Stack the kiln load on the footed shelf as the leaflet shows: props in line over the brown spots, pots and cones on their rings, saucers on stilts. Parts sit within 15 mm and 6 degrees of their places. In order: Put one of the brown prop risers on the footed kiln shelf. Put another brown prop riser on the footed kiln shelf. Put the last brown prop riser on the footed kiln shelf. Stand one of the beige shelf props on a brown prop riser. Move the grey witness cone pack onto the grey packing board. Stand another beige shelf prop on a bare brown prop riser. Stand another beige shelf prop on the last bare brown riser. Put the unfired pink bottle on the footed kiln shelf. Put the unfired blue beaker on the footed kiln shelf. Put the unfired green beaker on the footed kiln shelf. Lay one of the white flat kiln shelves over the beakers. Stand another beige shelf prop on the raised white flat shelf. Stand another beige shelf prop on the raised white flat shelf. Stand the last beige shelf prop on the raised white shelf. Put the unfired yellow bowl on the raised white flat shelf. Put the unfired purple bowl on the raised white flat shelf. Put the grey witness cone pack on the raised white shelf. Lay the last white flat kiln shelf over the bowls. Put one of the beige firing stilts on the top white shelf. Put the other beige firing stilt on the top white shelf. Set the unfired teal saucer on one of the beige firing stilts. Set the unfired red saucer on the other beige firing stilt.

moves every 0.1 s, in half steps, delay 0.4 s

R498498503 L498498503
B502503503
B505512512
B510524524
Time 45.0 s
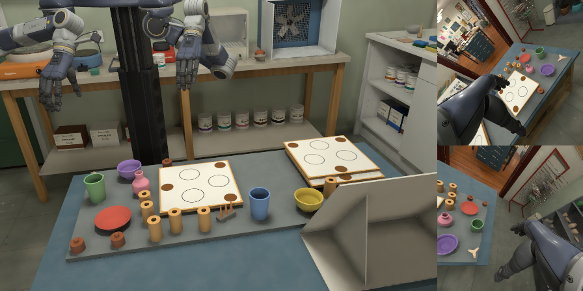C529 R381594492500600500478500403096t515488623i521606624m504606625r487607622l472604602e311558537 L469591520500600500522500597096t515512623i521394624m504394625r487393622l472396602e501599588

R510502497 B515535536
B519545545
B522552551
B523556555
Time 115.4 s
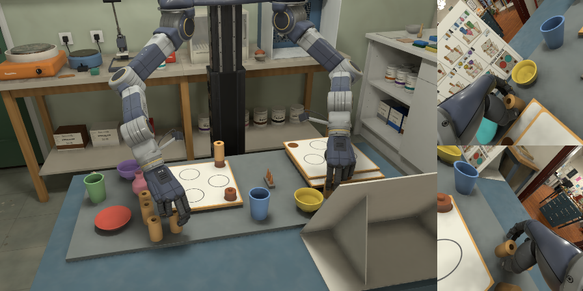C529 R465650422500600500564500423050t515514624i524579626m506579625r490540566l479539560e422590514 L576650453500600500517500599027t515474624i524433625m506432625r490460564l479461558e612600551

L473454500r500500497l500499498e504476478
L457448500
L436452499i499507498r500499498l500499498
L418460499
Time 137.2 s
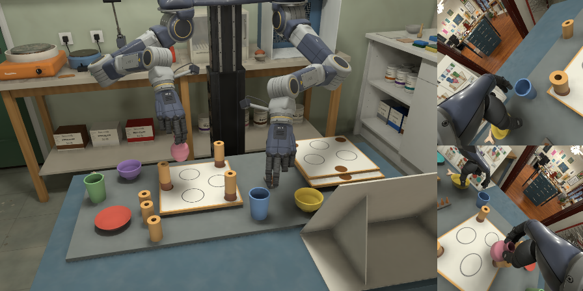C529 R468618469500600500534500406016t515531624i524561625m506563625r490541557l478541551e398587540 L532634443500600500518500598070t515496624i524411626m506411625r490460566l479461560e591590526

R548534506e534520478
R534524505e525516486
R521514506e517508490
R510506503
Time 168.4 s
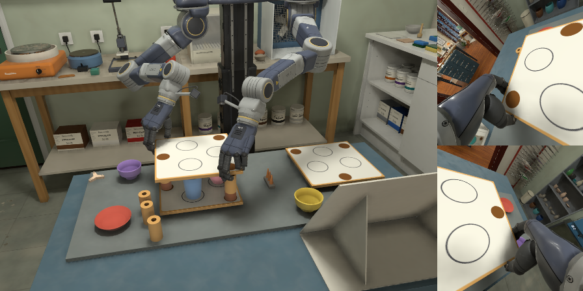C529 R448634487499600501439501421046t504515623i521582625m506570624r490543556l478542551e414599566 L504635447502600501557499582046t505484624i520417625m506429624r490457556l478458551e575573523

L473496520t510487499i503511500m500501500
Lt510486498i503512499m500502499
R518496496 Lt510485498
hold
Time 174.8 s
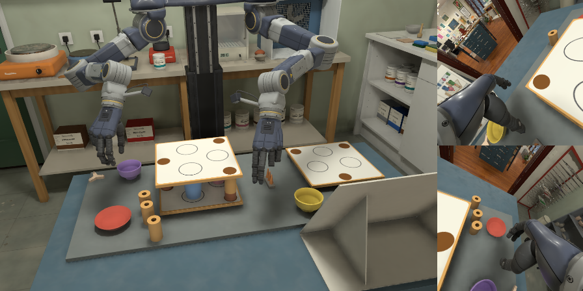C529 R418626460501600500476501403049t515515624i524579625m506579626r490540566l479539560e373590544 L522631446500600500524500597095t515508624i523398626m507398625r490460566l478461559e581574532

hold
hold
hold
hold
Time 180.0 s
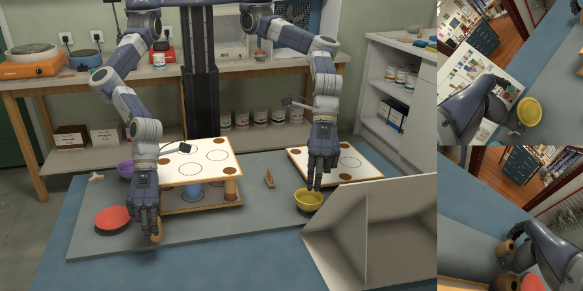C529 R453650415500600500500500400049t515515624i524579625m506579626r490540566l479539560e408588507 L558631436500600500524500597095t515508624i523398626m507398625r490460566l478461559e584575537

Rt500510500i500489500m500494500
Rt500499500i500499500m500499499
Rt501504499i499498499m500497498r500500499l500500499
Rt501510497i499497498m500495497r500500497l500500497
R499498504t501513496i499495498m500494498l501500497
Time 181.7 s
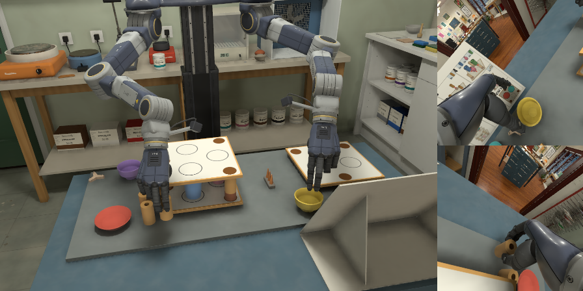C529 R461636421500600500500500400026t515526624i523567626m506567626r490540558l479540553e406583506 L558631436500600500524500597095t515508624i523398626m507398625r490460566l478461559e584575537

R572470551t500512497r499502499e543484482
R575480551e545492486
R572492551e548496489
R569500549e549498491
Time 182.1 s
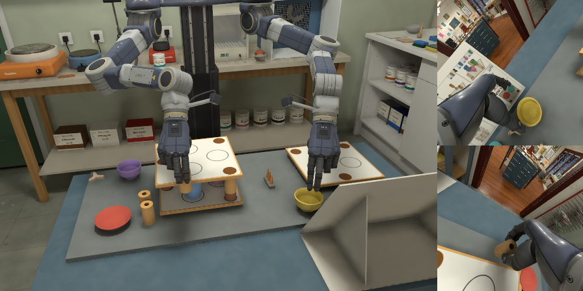C529 R475622430500600500500500400026t515526624i523567626m506567626r490541556l478541551e409578503 L558631436500600500524500597095t515508624i523398626m507398625r490460566l478461559e584575537

R559504541
R546506535
R529504524
R518502516
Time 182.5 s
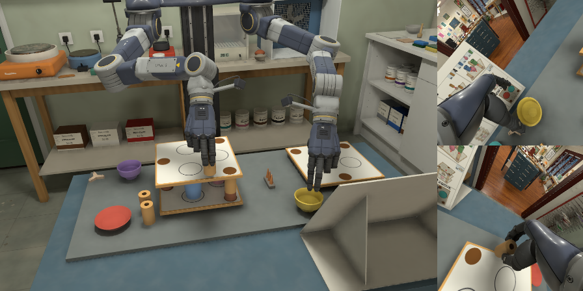C529 R491618441500600500500500400026t515526624i523567626m506567626r490543556l478542551e418576500 L558631436500600500524500597095t515508624i523398626m507398625r490460566l478461559e584575537

hold
hold
hold
R498498503
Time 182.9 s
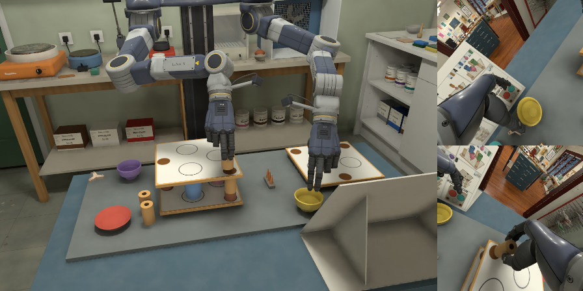C529 R501619448500600500500500400026t515526624i523567626m506567626r490543556l478542551e426577499 L558631436500600500524500597095t515508624i523398626m507398625r490460566l478461559e584575537

hold
R499502502
R499506502
R498510503
R496512502
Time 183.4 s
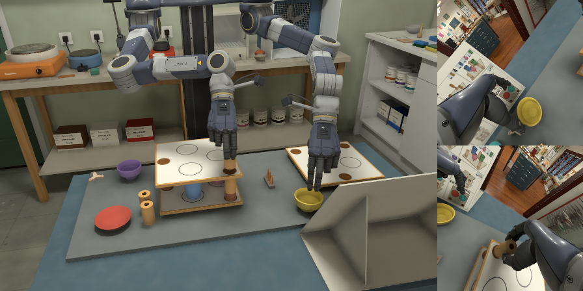C529 R502619449500600500500500400026t515526624i523567626m506567626r490543556l478542551e427577499 L558631436500600500524500597095t515508624i523398626m507398625r490460566l478461559e584575537

R496510502
R497508500
hold
R498500503500502500500
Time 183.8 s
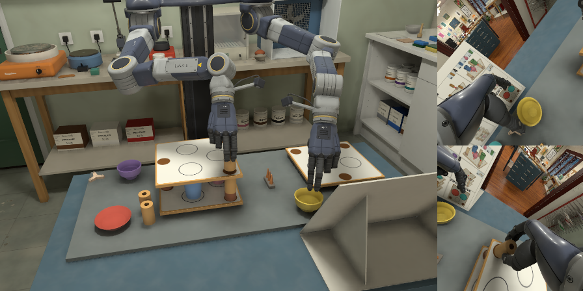C529 R502621449500600500500500400026t515526624i523567626m506567626r490543556l478542551e427578500 L558631436500600500524500597095t515508624i523398626m507398625r490460566l478461559e584575537

hold
hold
R499498502t500509498i500495499m500495499
Rt500503500i500498500m500498500
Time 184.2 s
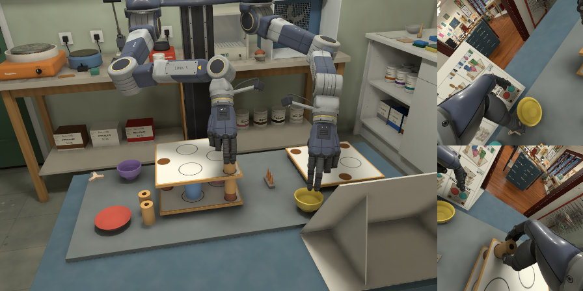C529 R502622449500600500500500400026t515526624i523567626m506567626r490543556l478542551e427579500 L558631436500600500524500597095t515508624i523398626m507398625r490460566l478461559e584575537

Rt500499500i500501500m500501500
R498496503t500498500i499502500m500502500
R498490503t500497500i500504500m500504500
R499484502t500496500i500504500m500504500
R497474500500498500500t500491500i500510500m500510500r500498504l500499504
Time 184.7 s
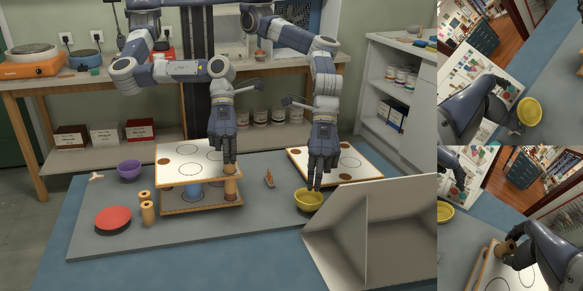C529 R502622449500600500499500400027t515525624i524567626m506567626r490543556l478542551e427579500 L558631436500600500524500597095t515508624i523398626m507398625r490460566l478461559e584575537

R494466501500496500500t500493500r500499504l500499503e495478494
R484464498498494499500m500506499r500498507l501498505
R474466495500488500500l500500503
R462476491500480500500r500500504l500500503
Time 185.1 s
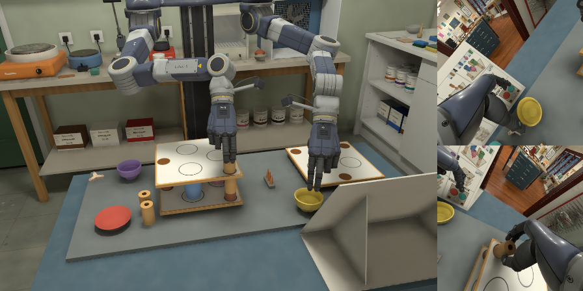C529 R502621449500600500499500400034t515522624i524571626m506571626r490543556l478542551e427578500 L558631436500600500524500597095t515508624i523398626m507398625r490460566l478461559e584575537

R451490489500474500500r500500502l500500502
R439506485500470500500r500500502
R432516481501466498500l501500501e426516525
R427520481501464498500r500500502l501500501e428516529
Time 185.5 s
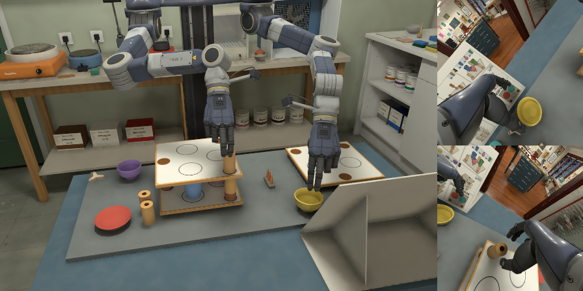C529 R499614448500600500505500400049t515515624i523579626m506579625r490541562l478540556e423575499 L558631436500600500524500597095t515508624i523398626m507398625r490460566l478461559e584575537

R427522481500464500500e436518532
R429524482500464500500l500499501e444516531
R429524482500462500500e453514530
R429526482500462500500e464518528
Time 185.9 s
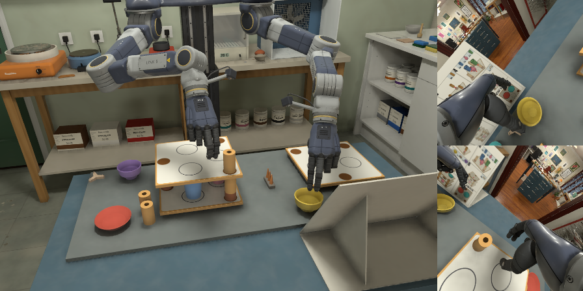C529 R487614444500600500527500404050t515514624i523579626m506579625r490541565l478540558e409577503 L558631436500600500524500597095t515508624i523398626m507398625r490460566l478461559e584575537

R430526480498464499500e473514522 L499498502
R432532481498464499500
R433540483500464500500
R439548485499468502500
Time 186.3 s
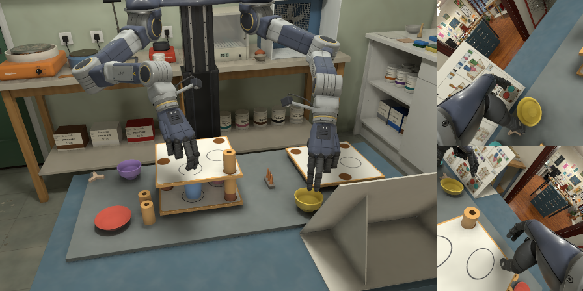C529 R471620440500600500553500415050t515514624i523579626m506579625r490541566l478539559e396580509 L558631436500600500524500597095t515508624i523398626m507398625r490460566l478461559e584575537

R445554487499472502500
R456552489500476500500
R468546493500482500500
R481532496499488502500
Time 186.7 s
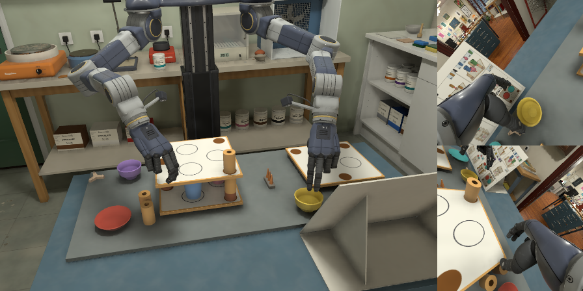C529 R456627435501600500574500432050t515514624i523579626m506579625r490541566l478539559e391584514 L557631436500600500524500597095t515508624i523398626m507398625r490460566l478461559e584575537

R488520499499494502500
hold
R499500502500498500500
hold
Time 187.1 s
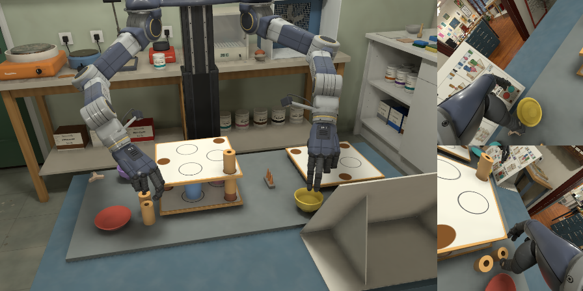C529 R446639432501600500584500446050t515514624i523579626m506579625r490541566l478539559e393588515 L557631436500600500524500597095t515508624i523398626m507398625r490460566l478461559e584575537

R500498503
R500500503
R500506503
R502514501
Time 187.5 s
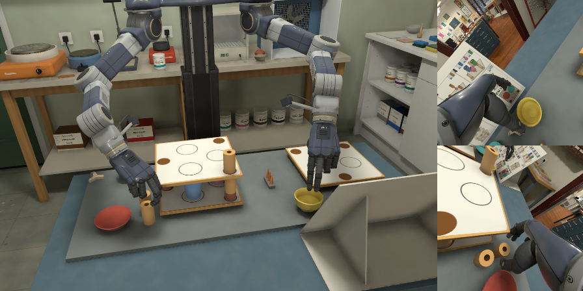C529 R445641431500600500586500449050t515514624i523579626m506579625r490541566l478539559e394589515 L557631436500600500524500597095t515508624i523398626m507398625r490460566l478461559e584575537

R502526501
R502534501e512506497
R500530500
R500520503
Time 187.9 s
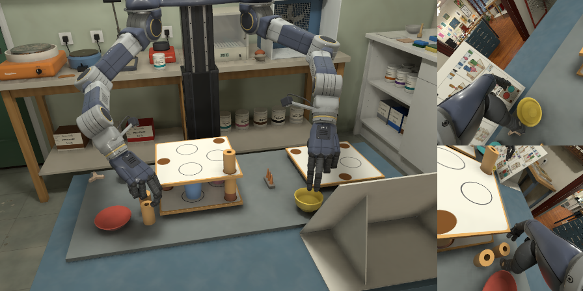C529 R445643431500600500586500450050t515514624i523579626m506579625r490541566l478539559e395589514 L557631436500600500524500597095t515508624i523398626m507398625r490460566l478461559e584575537

R500510503497500500500
hold
hold
hold
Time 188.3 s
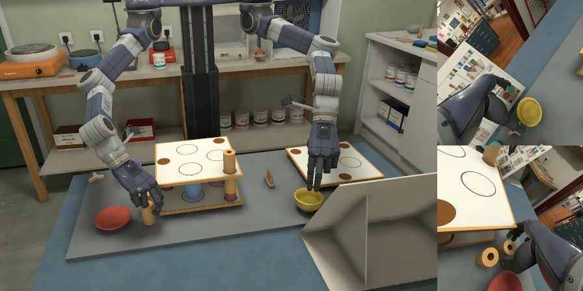C529 R445649431500600500586500450050t515514624i523579626m506579625r490541566l478539559e396591514 L558631436500600500524500597095t515508624i523398626m507398625r490460566l478461559e584575537

Rt500509500i500491499m500492500
R500500503t500512500i500488499m500488500
Rt500512500i500487500m500488500
R500500503t500511500i500490500m500489500
Rt501501500i500501500m500500499r500500499
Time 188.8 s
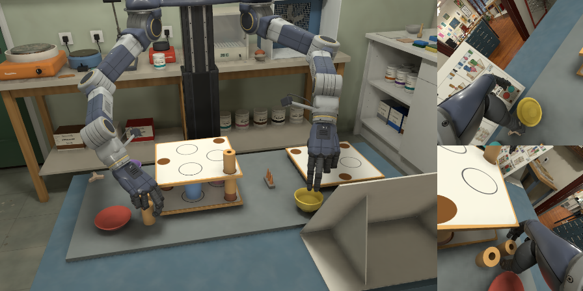C529 R445650431500600499586500450049t515515624i523579626m506579625r490541566l478539559e397591515 L557631436500600500524500597095t515508624i523398626m507398625r490460566l478461559e584575537

Rt501506498i499500499m500499499r500500497l501500499
Rt502512496i499497498m500497497l501501497
R500498503t501511497r500500497
R500492503t500511497i500493498m500493498r500500497l501500497
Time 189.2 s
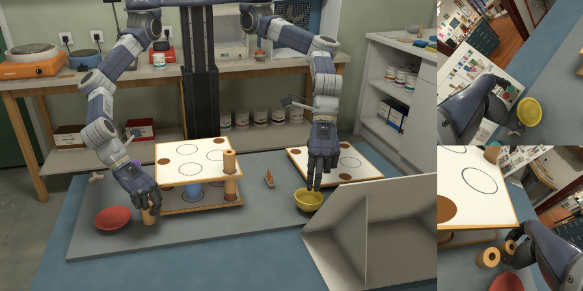C529 R445650431500600499586500450027t514525625i524566626m506567626r490541566l478539559e397592515 L558631436500600500524500597095t515508624i523398626m507398625r490460566l478461559e584575537

R500486503r500500497l500500498
R500476503i499493499r500500497l500500498
R499468502r500500497l500501498
R499456502
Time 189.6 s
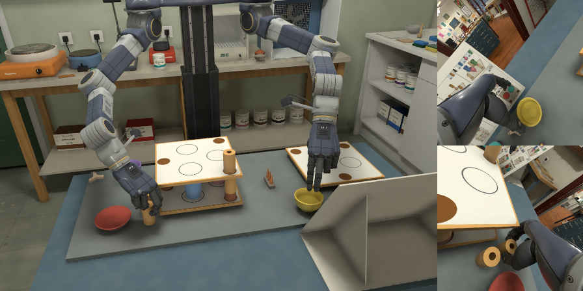C529 R445651431500600499586500450026t516527624i523568625m506568624r490541563l479540556e397592515 L557631436500600500524500597095t515508624i523398626m507398625r490460566l478461559e584575537

R500448503r500501497l500501498
R500444503
R500442503e490470490
R499438504r500501499l500501499
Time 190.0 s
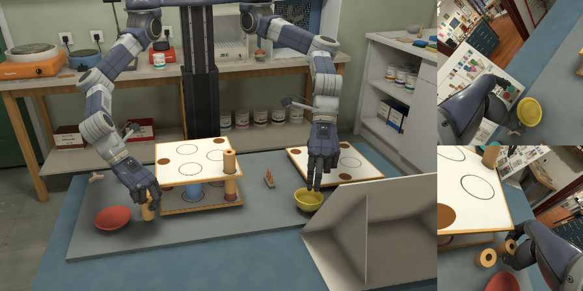C529 R445645431500600499586500450026t515526624i524567625m506568625r490540559l479540554e396590515 L558631436500600500524500597095t515508624i523398626m507398625r490460566l478461559e584575537

R500438507
R503438512
R506438522r500501499
R508444536
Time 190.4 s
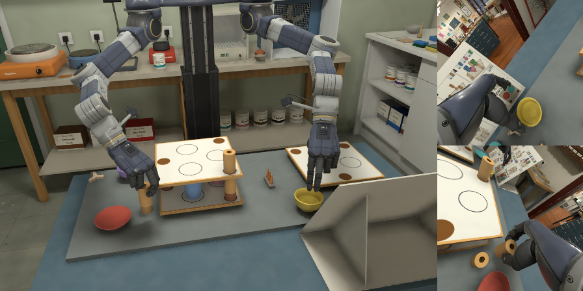C529 R445633431500600499586500450026t515526624i524567625m506568625r490541557l478541552e393586514 L557631436500600500524500597095t515508624i523398626m507398625r490460566l478461559e584575537

R512456551e472486514
R515472566
R520486577503500500500
R521500583
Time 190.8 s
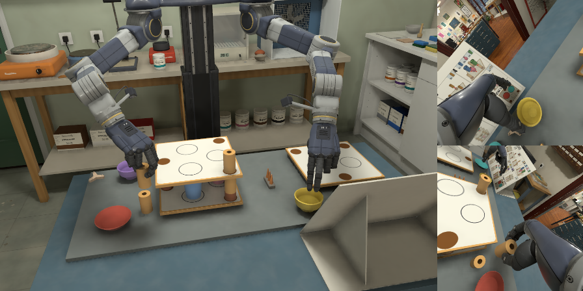C529 R446620434500600499586500450026t515526624i524567625m506568625r490542556l478542551e389581514 L558632436500600500524500597095t515508624i523398626m507398625r490460566l478461559e584575537

R521512583
R519516572
R515512556e488514523
R510508537e492506514
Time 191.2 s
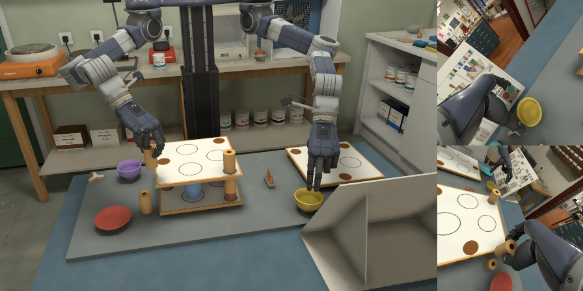C529 R449615449500600500586500449026t515526624i524567625m506568625r490543556l478542551e382581520 L557631436500600500524500597095t515508624i523398626m507398625r490460566l478461559e584575537

R505506524e497504508
R503502512
hold
hold
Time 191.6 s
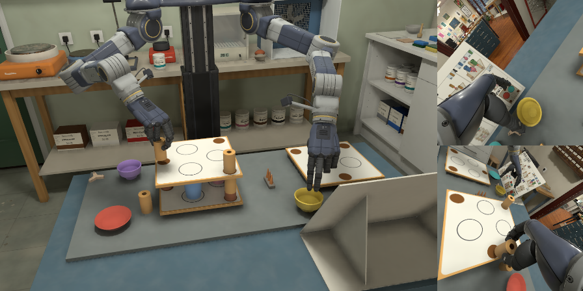C529 R453618463500600500586500449026t515526624i524567625m506568625r490543556l478542551e378586527 L557631436500600500524500597095t515508624i523398626m507398625r490460566l478461559e584575537

R499502502
R499506502
R499512502
R499516502
R500514503
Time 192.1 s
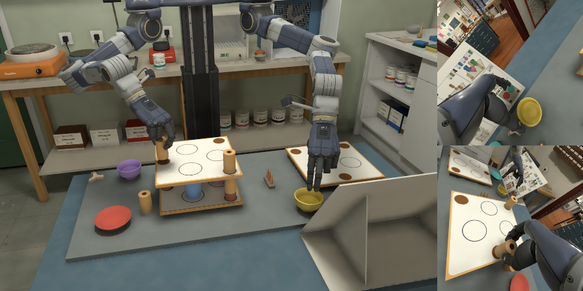C529 R454619465500600500586500449026t515526624i524567625m506568625r490543556l478542551e377587529 L557631436500600500524500597095t515508624i523398626m507398625r490460566l478461559e584575537

R500508503
hold
hold
Rt500506499i500497499m500497499 L499508504
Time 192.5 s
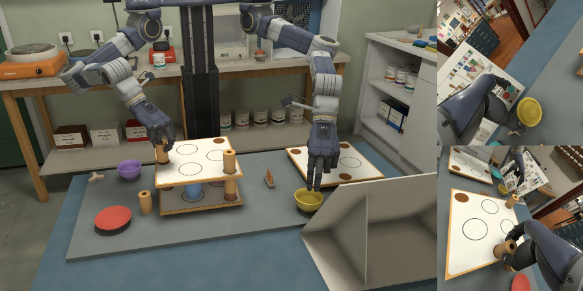C529 R453621465500600500586500449026t515526624i524567625m506568625r490543556l478542551e377588530 L557631436500600500524500597095t515508624i523398626m507398625r490460566l478461559e584575537

R500498500t501500500i500500501m500499500 L500518507500498500500
Rt500499500i500502500m500502500 L499528512500496500500
R500498503t500498500i500503500m500503500 L499536514500494500500
R500492503t500497500i500504500m500504500 L499540514500494500500
